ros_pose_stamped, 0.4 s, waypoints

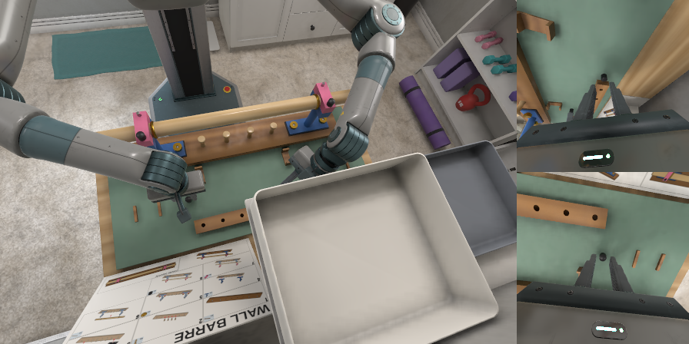R 667 -80 52, -1 -1 -100, 0 -100 1, 33. L 737 200 87, 20 -46 -87, 91 42 -1, 33. Base. Camera 838 16 772, -27 18 -95, 25 96 11
right_pose: {position: {x: 0.6670, y: -0.0798, z: 0.0522}, orientation: {x: 1.000, y: 0.001, z: -0.003, w: 0.004}}
right_gripper: {position: 0.0327}
left_pose: {position: {x: 0.7370, y: 0.1996, z: 0.0866}, orientation: {x: 0.520, y: 0.814, z: -0.145, w: 0.215}}
left_gripper: {position: 0.0328}
base: {forward: 0.0000, left: 0.0000, turn_left: 0.000}

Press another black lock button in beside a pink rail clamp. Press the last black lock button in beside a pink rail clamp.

right_pose: {position: {x: 0.6670, y: -0.0797, z: 0.0513}, orientation: {x: 1.000, y: 0.001, z: 0.000, w: 0.002}}
left_pose: {position: {x: 0.7422, y: 0.1973, z: 0.0823}, orientation: {x: 0.515, y: 0.814, z: -0.145, w: 0.225}}
